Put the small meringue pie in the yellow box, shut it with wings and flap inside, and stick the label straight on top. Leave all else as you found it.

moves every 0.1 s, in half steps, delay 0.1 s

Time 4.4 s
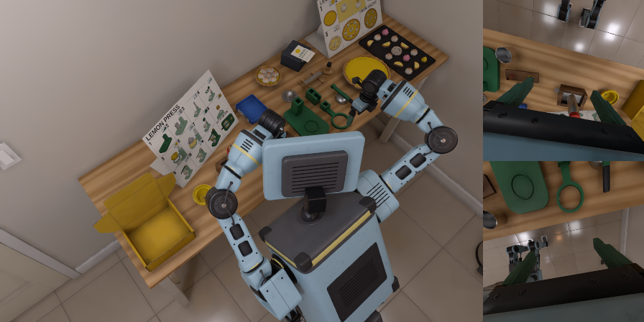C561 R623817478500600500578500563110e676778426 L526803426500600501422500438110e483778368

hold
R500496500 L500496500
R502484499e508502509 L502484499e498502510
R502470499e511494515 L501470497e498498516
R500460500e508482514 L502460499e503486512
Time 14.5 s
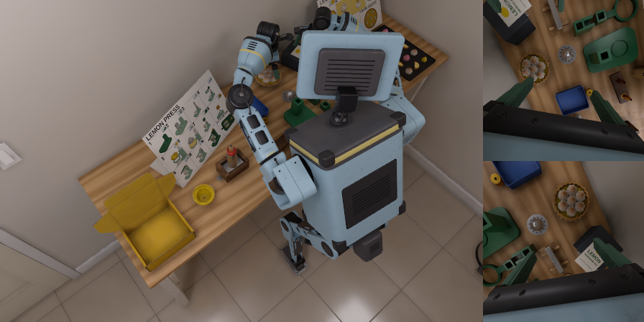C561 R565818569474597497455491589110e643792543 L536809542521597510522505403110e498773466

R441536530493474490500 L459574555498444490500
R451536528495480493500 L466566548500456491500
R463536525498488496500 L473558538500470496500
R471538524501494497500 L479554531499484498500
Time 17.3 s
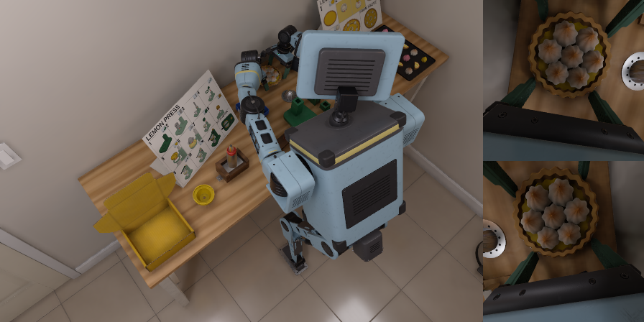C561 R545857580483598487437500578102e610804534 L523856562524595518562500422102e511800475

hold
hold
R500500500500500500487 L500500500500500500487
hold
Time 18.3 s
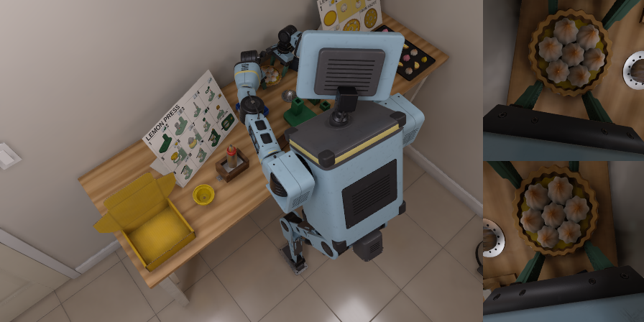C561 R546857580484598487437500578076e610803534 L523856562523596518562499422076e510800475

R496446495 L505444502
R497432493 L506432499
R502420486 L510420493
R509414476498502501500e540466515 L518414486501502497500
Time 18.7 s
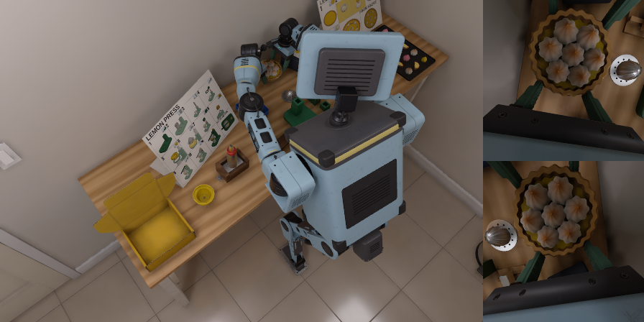C561 R546845580484598487438500578076e611799534 L523845561523596518562500422075e509794475

R520408465498504501500e559464520 L525408473501504497500
R527404453499504503500e567468523 L532404464502506499500
R532404449499504503500e563470518 L537402460500506500500
R533404446498504501500e555462511 L539400459499506498500
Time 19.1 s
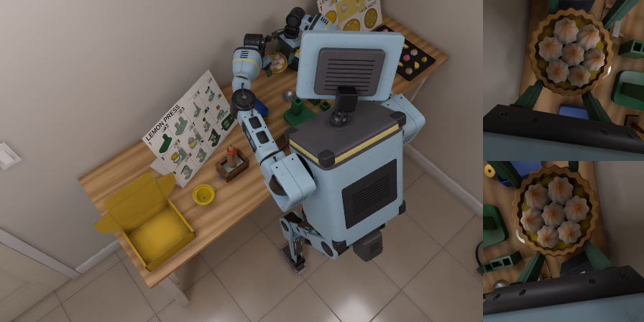C561 R552825573483598488440499580075e622792539 L528825555524596518560500420075e502783470

R533402446498504501500e546460506 L539402459501506497500
R533402446498504501500e540460502 L536402458501506497500
R530402445498504501500e538444496 L534402459499506498500e500470489
R528410444498504501500e537432490 L532410458499508498500e501452482
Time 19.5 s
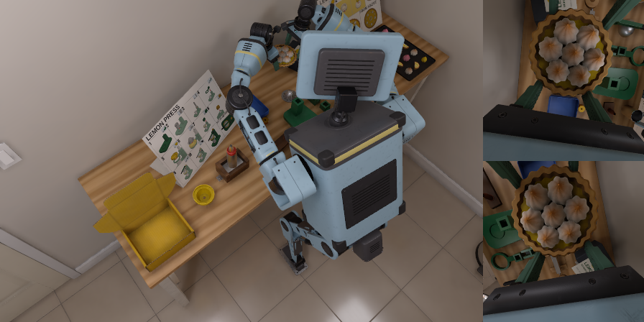C561 R560805562482598489444499583075e633783541 L535805545524596516556500417075e498772466

R517420440498508501500e532440488 L521420458501510497500
R508434433498512501500 L506432454501514497500
R493450424498518501500 L491448449499520498500
R481460417498522501500 L477460447500524500500
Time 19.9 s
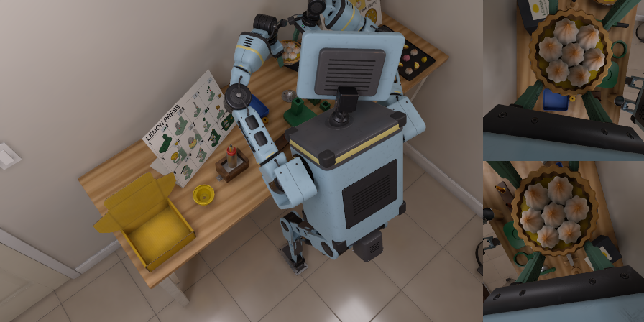C561 R564789550481598491452499588075e640772539 L538789535526595514548500412075e496763461

R468474407498526501500 L462476443501528497500
R456486399498530501500e475472487 L451486438501532497500
R448494396498532501500e467470484 L444494437499536498500
R448496396498534501500e457470482 L444496437499536498500
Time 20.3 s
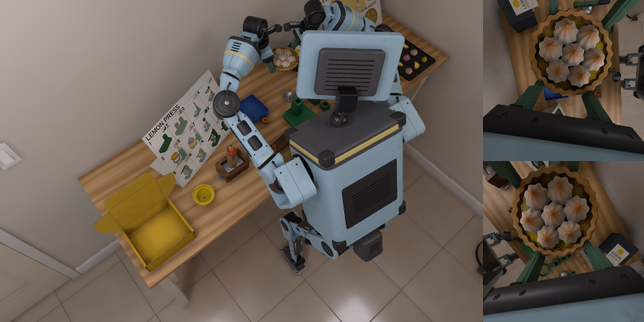C561 R557785531480598495473499596075e638766537 L528785522529596508527500404075e487763453

R446498397498534501500e451470478 L447498438501534497500
R445500400498534501500e444468472 L447498440501534497500
R444498398498534501500e439466466 L447498438500536500500e465498454
R447496405499530503500e439466461 L453496442500534500500e472484451
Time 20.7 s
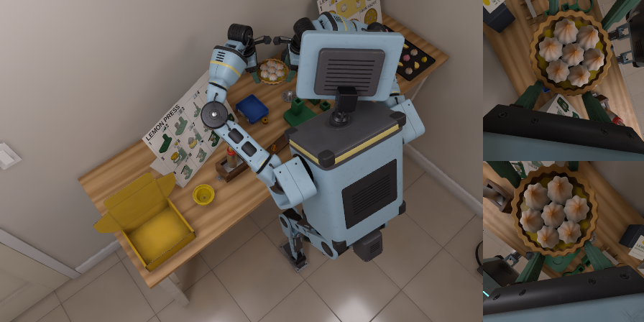C561 R545785509479598501500499600075e627759532 L516785509530595500500500400075e477766445

R467498440499518503500e463478475 L473496464499520498500e484486468
R489500479 L493498488
R497500499
hold
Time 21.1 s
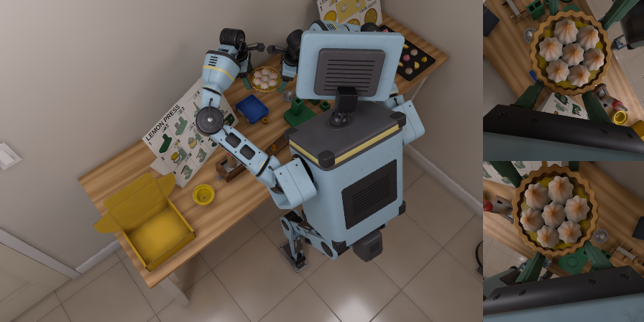C561 R540785499479598503512499599075e619754526 L510784502530595496488500401075e473764437

hold
hold
hold
R500498500
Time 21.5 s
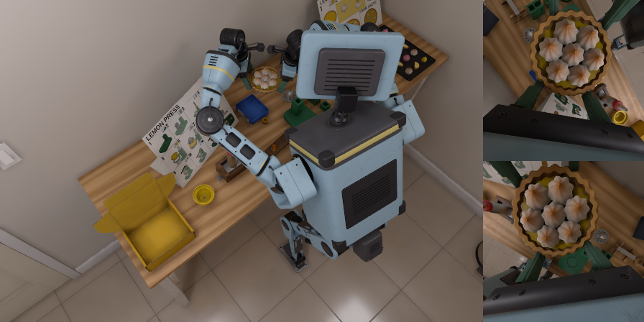C561 R540785499479598503512500599075e619755526 L510784502530595496488499401075e473764438

hold
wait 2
B500501501
B500502503
B500503506
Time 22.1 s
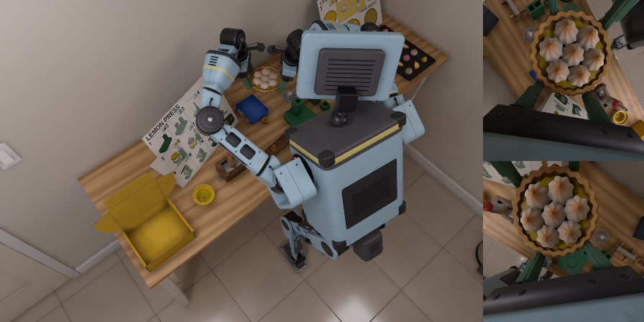C561 R540785499479598503512500599075e619755526 L510784502530595496488499401075e472764437

B500505509
B500506511
B500507513
B501508514
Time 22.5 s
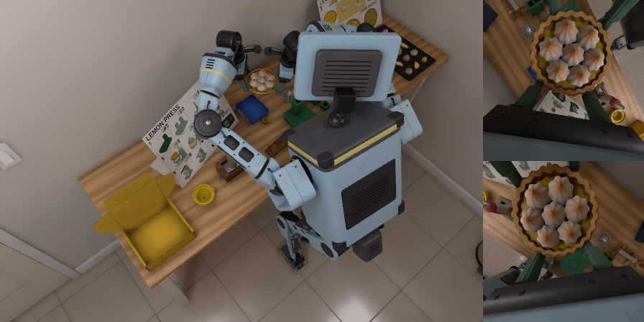C561 R536785496479598502509500600075e614755526 L506784499530595496490499400075e470764433

B501509515
B500509516
B500509517
B500509517
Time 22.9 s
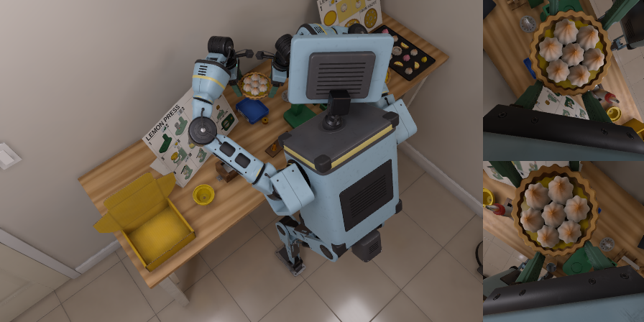C561 R528785491479598501504500600075e604755524 L498784492530595498495499400075e465764423

B501509516
B501508514
B500507512
B500506510
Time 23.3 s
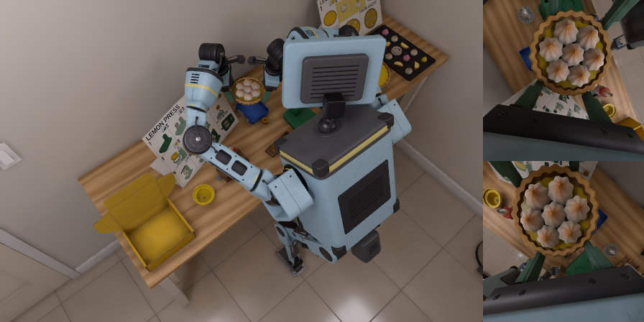C561 R522785486479598500500500600075e597755523 L492784486530595499500499400075e462764417

B500505508
B500503506
hold
B500501502
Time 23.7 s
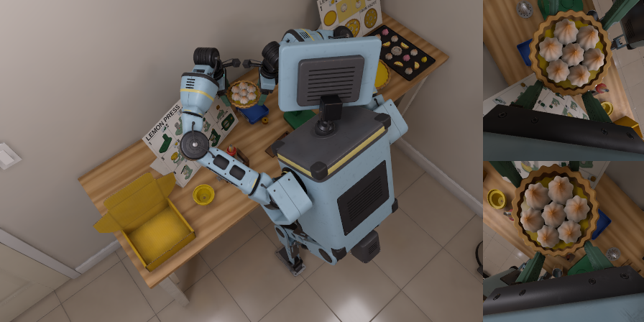C561 R518785483479598500497500600075e592755522 L488784482530595500502499400075e460764412

B500501503
B501503505
B501505508
B500506510
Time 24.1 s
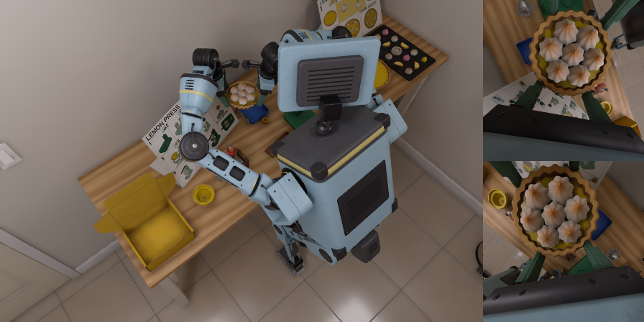C561 R517785482478598499496500600075e591755521 L487784481530595500503499400075e460764411

B500507512
B500508514
B501508516
B501509516
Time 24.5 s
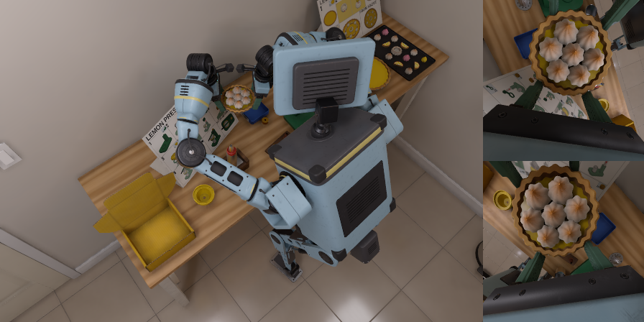C561 R512785478478598499493500600075e584755520 L482784475530595501507499400075e457764404

B500509516
B500509516
B500509516
B501508515
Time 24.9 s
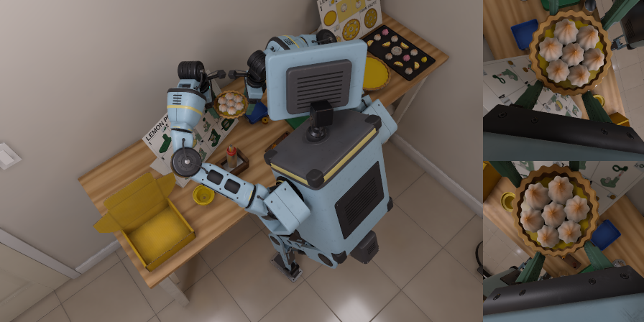C561 R505785471479598498488500599075e575755517 L475784467530595503512499401075e454764395

B501507513
B500506511
B500505509
B500504507
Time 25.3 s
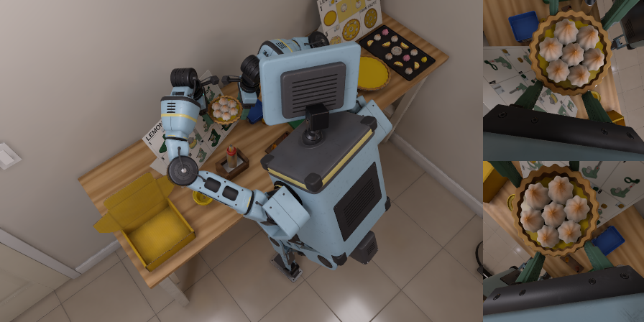C561 R500785466479598497484500599075e568755514 L470784461530595504516499401075e452764388

B500502504
hold
B500501502
B500503504
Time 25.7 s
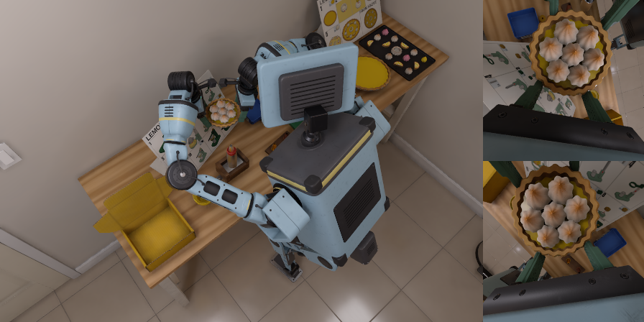C561 R498785464479598496482500598075e566755513 L469784458530595505517499401075e452764385

B501504507
B501505510
B500507512
B500508514
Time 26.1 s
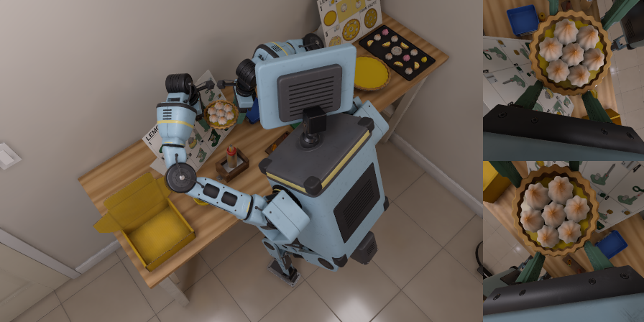C561 R496785461479598496480500598075e562755512 L466784455530595505519499402075e451764382

B500508515
B501509516
B501509516
B500509516
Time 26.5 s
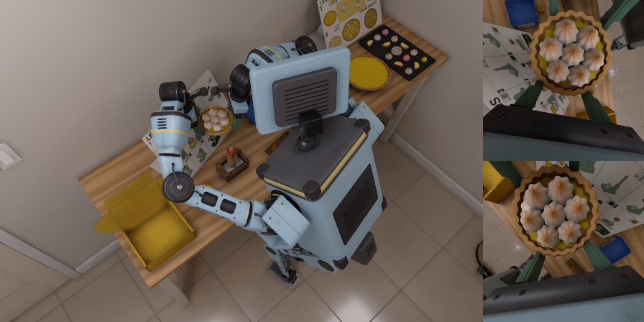C561 R491785455479598495476500597075e555755508 L462784447530595506524499403075e449764373

B500509516
B500509515
B501508514
B501506512
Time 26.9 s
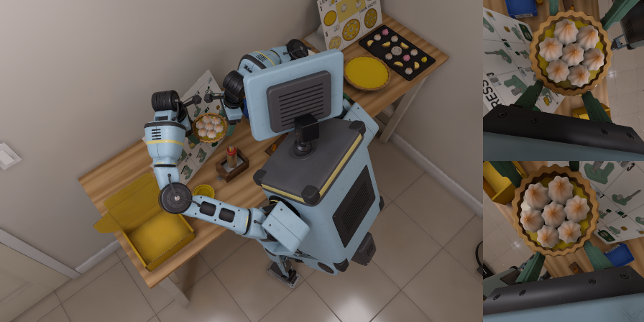C561 R485785447479598494471500596075e547755504 L457784438529595508528499404075e448764364

B500505510
B500504507
B500503504
B500501502
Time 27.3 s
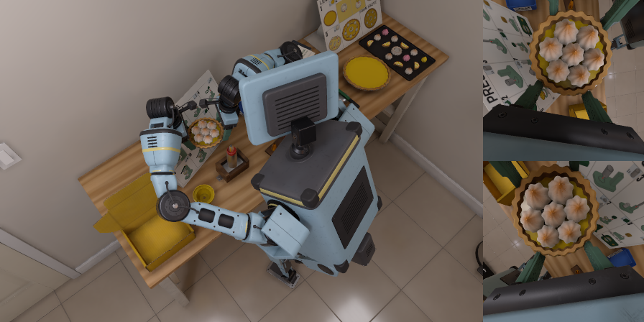C561 R482785443480598493468500595075e542755501 L454784433529595509531499405075e447764358

B500501502
B500502504
B500503506
B500505509
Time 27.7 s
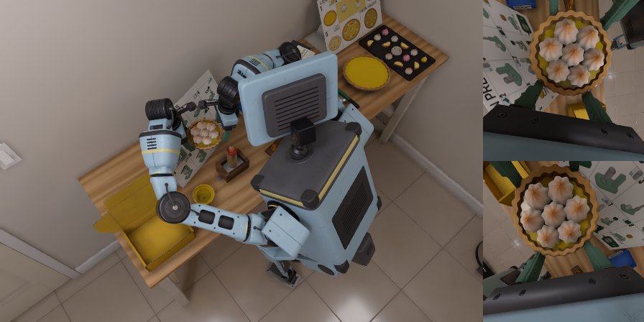C561 R481785442480598493468500595075e541755501 L453784432529595509532499405075e447764357

B501506511
B501507513
B500508515
B500509516
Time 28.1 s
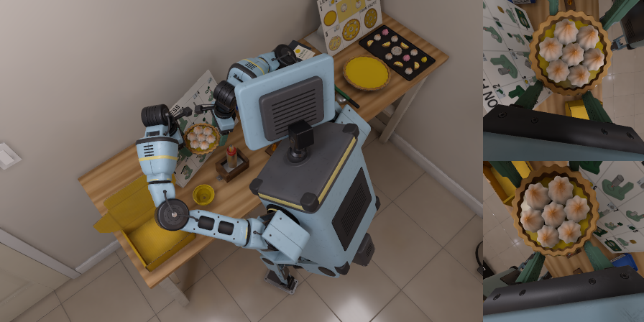C561 R478785437480598492465500594075e535755498 L450784426529595510535499406075e447764351

B501509516
B501509516
B500509516
B500509515
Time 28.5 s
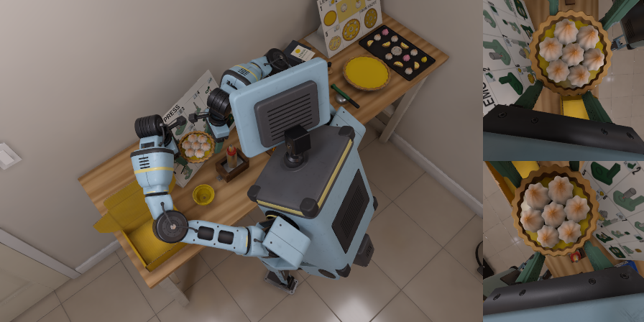C561 R473785429480598492460500592075e528755492 L446784416528595511540499408075e446764341

B500508514
B501507513
B501506511
B500504508
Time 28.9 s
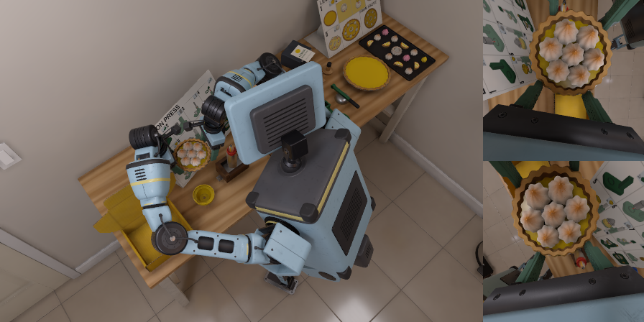C561 R470785421481598491456500590075e521755487 L443784408528595513544499410075e447764333

B500503505
hold
B500501502
B500501503
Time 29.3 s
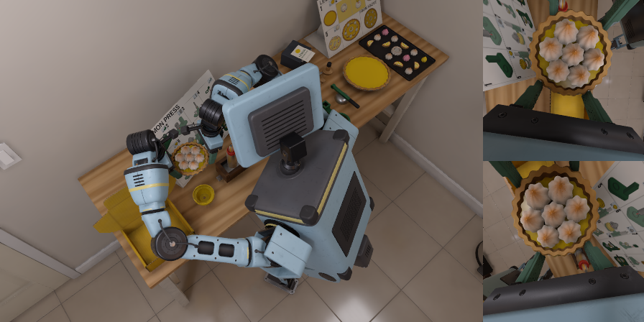C561 R468785418481598490454500589075e519755485 L442784404527595513545499411075e447764330

B500503505
B500505508
B500506511
B501507513
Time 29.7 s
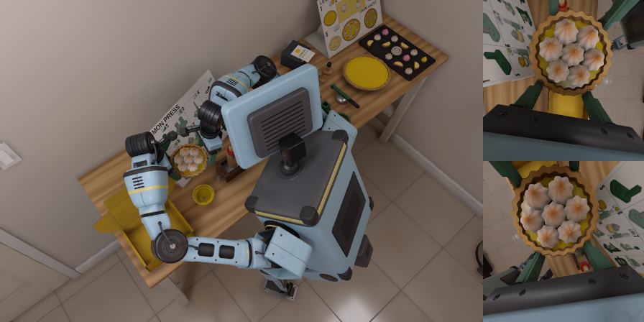C561 R467785416481598490453500588075e517755484 L441784402527595513546499411075e447764327

B501508514
B500509515
B500509516
B500509517
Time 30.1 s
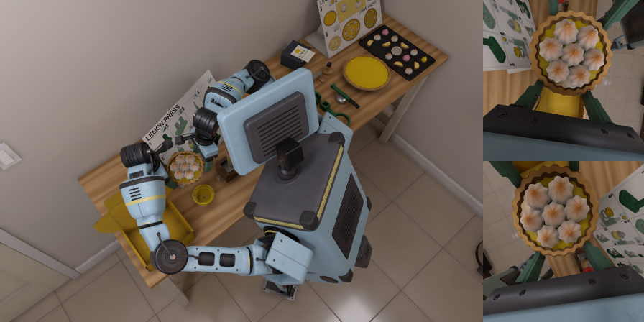C561 R464785409481598489449500586075e511755478 L438784393527595515550499414075e448764319

B501509516
B501509515
B501508514
B500507513
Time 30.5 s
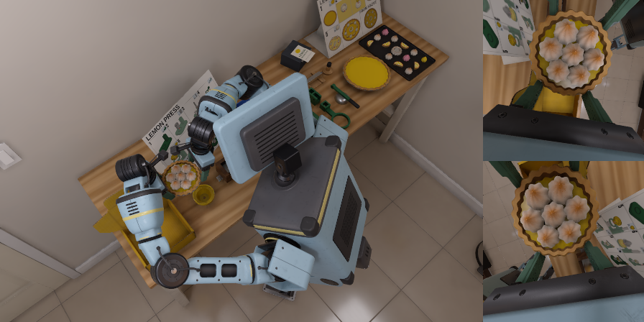C561 R461785400482598488445500584075e504755472 L436784383526595516554499416075e449764310

B500506511
B500505509
B500503507
hold
